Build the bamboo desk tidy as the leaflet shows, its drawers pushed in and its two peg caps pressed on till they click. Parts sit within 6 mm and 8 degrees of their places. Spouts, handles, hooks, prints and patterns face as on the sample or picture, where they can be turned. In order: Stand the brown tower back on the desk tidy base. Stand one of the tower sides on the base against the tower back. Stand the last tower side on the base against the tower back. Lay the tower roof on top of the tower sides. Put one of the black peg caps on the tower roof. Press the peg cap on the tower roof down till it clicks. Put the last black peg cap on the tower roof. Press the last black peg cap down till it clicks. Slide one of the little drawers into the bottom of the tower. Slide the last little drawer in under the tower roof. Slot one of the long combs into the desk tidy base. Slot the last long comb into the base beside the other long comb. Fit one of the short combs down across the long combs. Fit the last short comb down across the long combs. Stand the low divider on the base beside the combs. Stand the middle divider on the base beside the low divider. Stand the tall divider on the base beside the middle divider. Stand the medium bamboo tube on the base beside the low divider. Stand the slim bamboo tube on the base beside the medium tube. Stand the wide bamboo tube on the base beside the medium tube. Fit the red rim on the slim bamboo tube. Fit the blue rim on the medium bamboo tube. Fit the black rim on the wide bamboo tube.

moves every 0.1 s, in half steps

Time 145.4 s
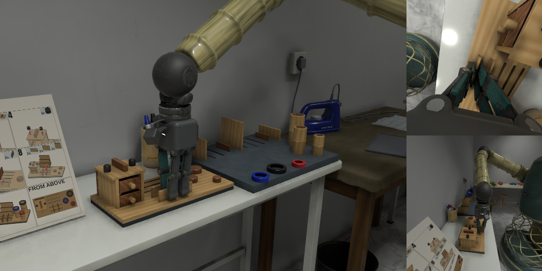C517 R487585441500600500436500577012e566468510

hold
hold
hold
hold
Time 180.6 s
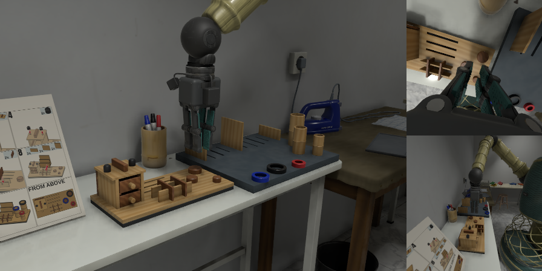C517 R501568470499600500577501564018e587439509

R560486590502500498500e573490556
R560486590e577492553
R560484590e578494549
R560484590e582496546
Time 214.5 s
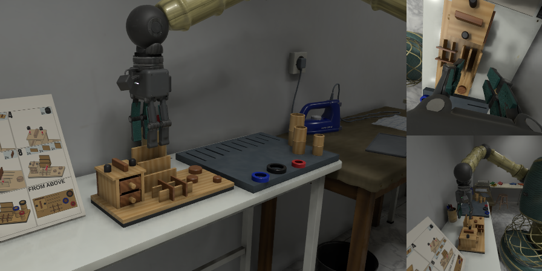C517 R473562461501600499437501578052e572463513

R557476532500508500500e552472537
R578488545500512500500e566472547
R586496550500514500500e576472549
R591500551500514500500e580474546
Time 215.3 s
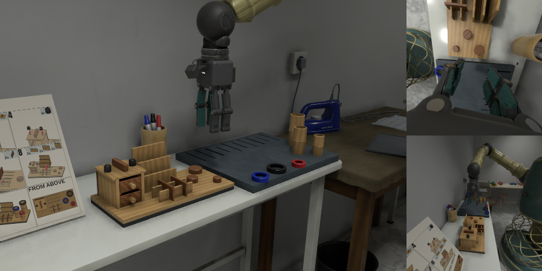C517 R508560481500600499453501588052e604452532

R591498551500514500500e590484535
R591500551500514498500e592488533
R593500553502514498500e594492530
R593500553502514498500e598496530
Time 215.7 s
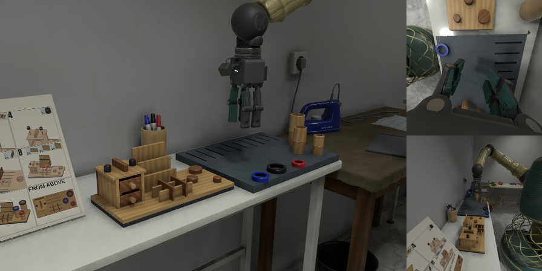C517 R530560493499600499463500593052e625449539

R591498551500514498500e601496525
R591498551500514498500e603500523
R591498551502514500500e606504520
R593498553502514500500e610508516
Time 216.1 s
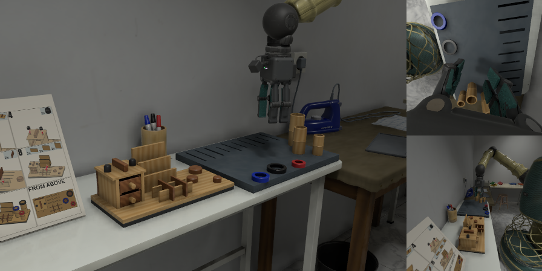C517 R550559504499600500473500596052e648449545

R591500551502514498500e609514514
R584498548502514498500e602518509
R573498543500512498500e592518506
R551498531500508498500e565514502
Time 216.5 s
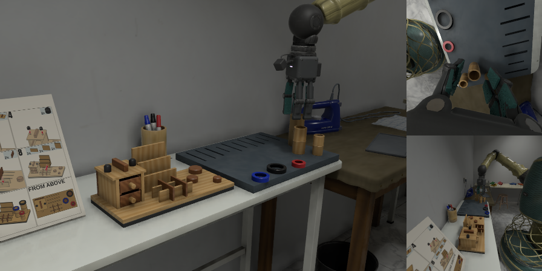C517 R567559514499600499482501598052e671453547

R531500520502504498500e536508501
R513502508502502498500
hold
hold
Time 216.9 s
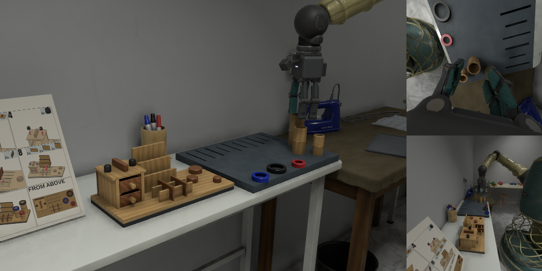C517 R570559515500600500484500599052e676455547

hold
hold
R498512498502502498500
R495526497
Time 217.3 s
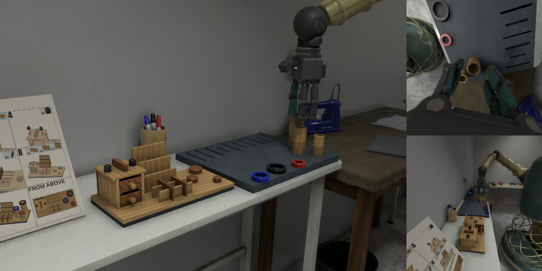C517 R570561515501600501485500599052e675454547

R495544497
R498552498e473516510
R500542500502500500500e479516509
R500526500
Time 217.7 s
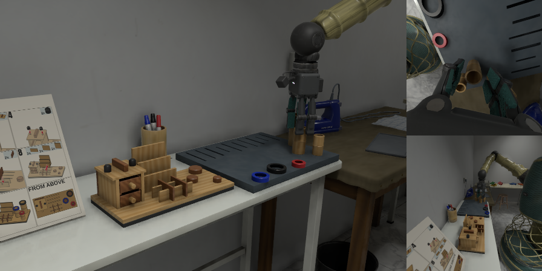C517 R569571515501600501485499599052e669456549

R500512498500500500500
hold
hold
hold
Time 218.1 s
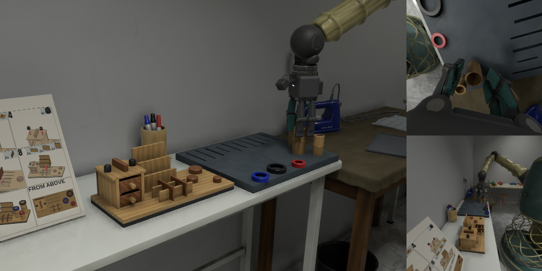C517 R569572515501600501485499599052e669457549

R500498500500500500460
R500500500500500500460
R500500500500500500460
R500500498500500500490
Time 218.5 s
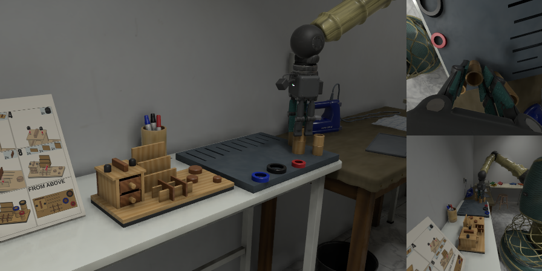C517 R569572515501600501485499599032e669457549

R500500498500500500490
R500500500500500500490
R500500500
hold
hold
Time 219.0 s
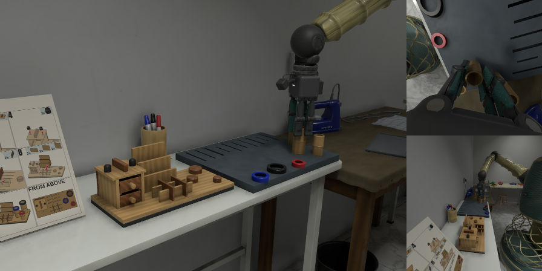C517 R569572515501600501485499599031e669457549

hold
hold
R500488498
R495474497
R477468483500496500500
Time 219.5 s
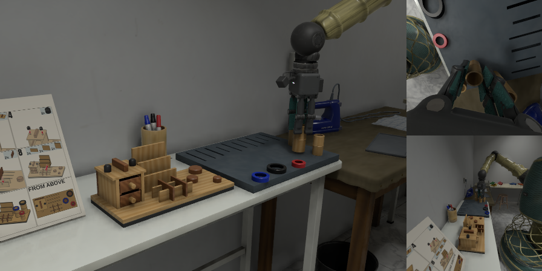C517 R569569515501600501485499599031e669456549

R457470468500492498500e450478491
R434478451500488498500e420478490
R420484439500484500500e401478487
R413486436500482502500e396480481
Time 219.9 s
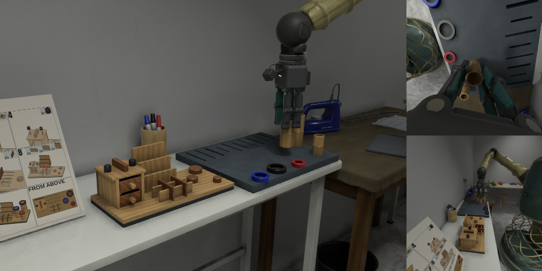C517 R556564505502600501476499597031e653451546

R413488434498482502500e398484479
R413488434498484502500e399490477
R413488436498484502500e401494473
R413488436498484500500e404496470
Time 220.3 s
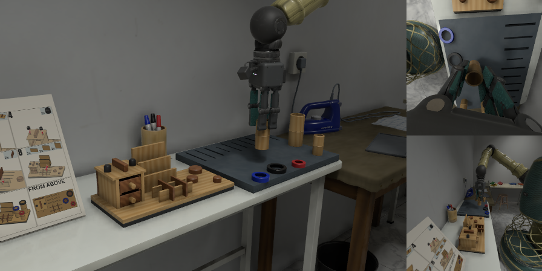C517 R537561491501600501464500593031e631448541

R413488436498484502500e406500468
R413488434500482502500e408502466
R413488436500482502500e409506463
R411488437498484502500e415508462
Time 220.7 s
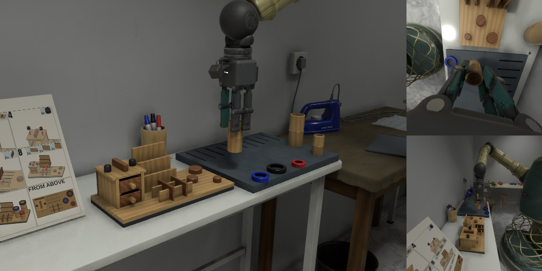C517 R519559478501600501452500588031e610448533

R413490436498484502500e417512460
R413490436498482502500e417514458
R415490436498484500500e420516455
R423498443500486500500e427518459
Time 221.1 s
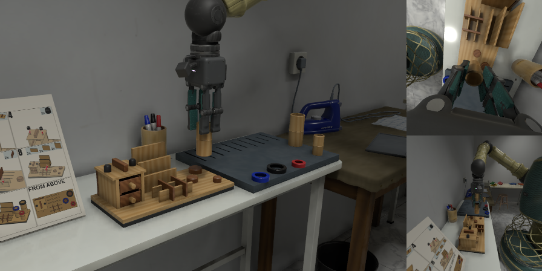C517 R500556464501600500442501581031e592451523

R436510453500488502500e438522465
R461520472500492502500
R484522488
R496514499
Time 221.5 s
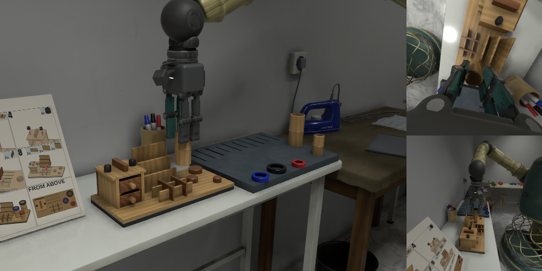C517 R490560457501600500437500578031e582455518

hold
R500500500
hold
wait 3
R509500507500498500500
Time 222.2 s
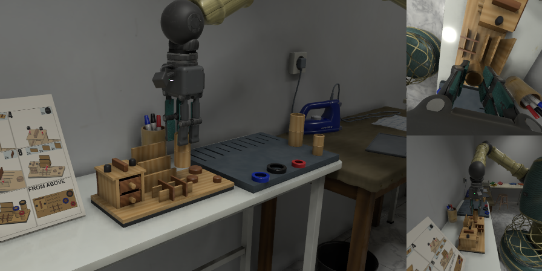C517 R490560457500600500437500578031e582455518

R519502515
R525508520
R527514520e522504523
R519520515
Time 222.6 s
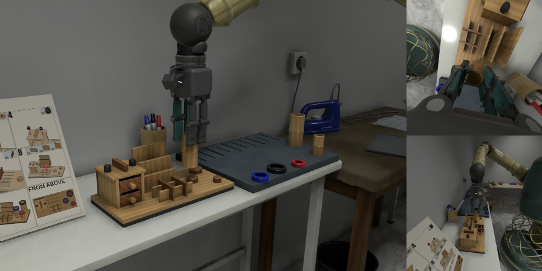C517 R494562460500600500436500577031e586455521

R509524507
R500524502
R498520500
R500516500
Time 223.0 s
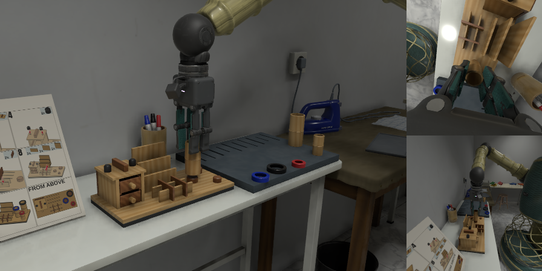C517 R496567462500600500436500577031e585457522

R500512498
R500510498
R500512500
R500516502e497512505
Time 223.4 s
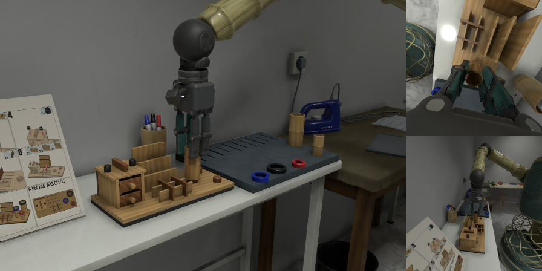C517 R496570462500600500436500577031e584457522

R500518500e497514507
R500512500500498500500
hold
R502504500500500500500
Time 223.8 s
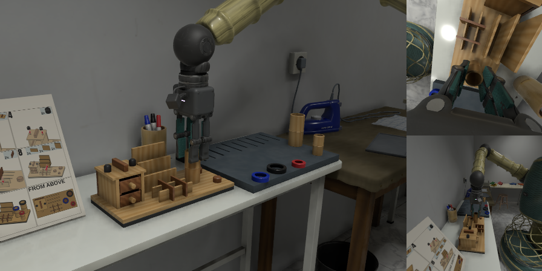C517 R496572462500600500436500577031e584459522

hold
hold
R500508500
R500514500
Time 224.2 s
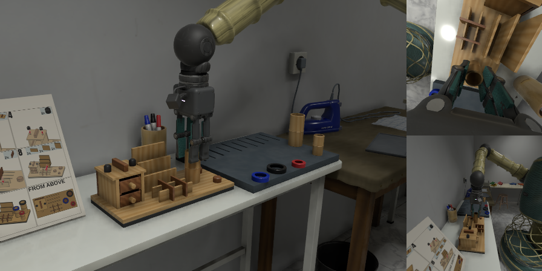C517 R496572462500600500436499577031e584459522

R500516500
R500518500
hold
hold
R502510502
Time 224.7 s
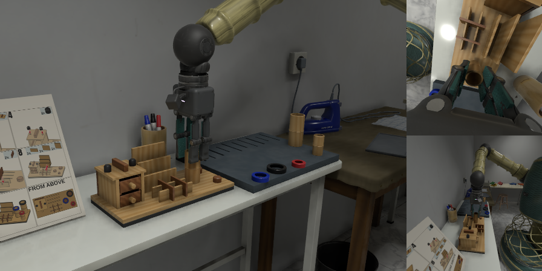C517 R496572462500600501436499577031e583459522

R502504502
hold
R500504500
hold
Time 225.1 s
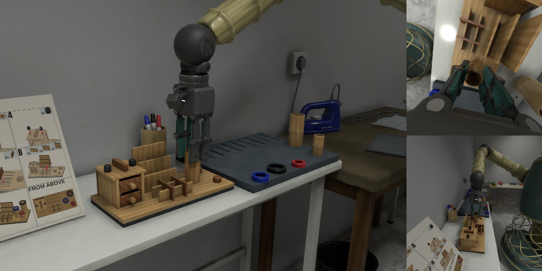C517 R496572462500600500436500577031e584459522

hold
R502504500500500500516
hold
hold
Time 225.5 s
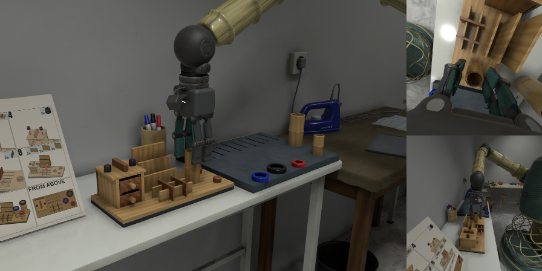C517 R496573462500600500436500577048e584459522

hold
hold
hold
R500486500
R500472500
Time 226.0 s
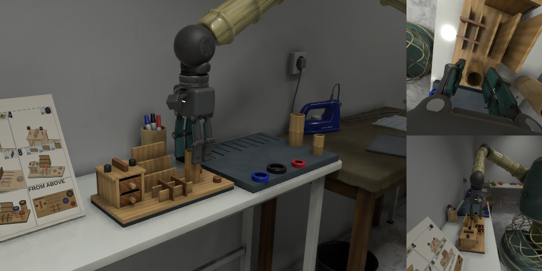C517 R496571462500600500436500577048e584458522

R502460502e515486504
R509458505e521484507
R531468518500502500500e537480517
R553480530500504500500e555480528
